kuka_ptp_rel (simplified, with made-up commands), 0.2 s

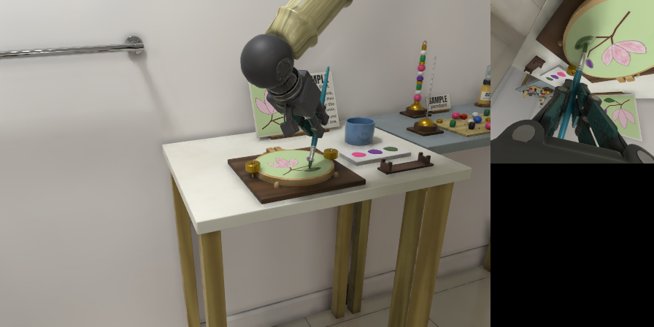R joints 122 21 42 113 91 97 -19, 673 -217 124, 8 -77 -64, 99 11 -1, 11. Torso joints 592. Base. Camera 234 450 351, 65 -66 -37, -72 -69 -3

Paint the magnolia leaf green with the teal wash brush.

PTP_REL {A1 -0.16, A2 -0.44, A3 0.24, A4 -0.35, A5 0.28, A6 0.08, A7 0.06}
GRIP(0.2)
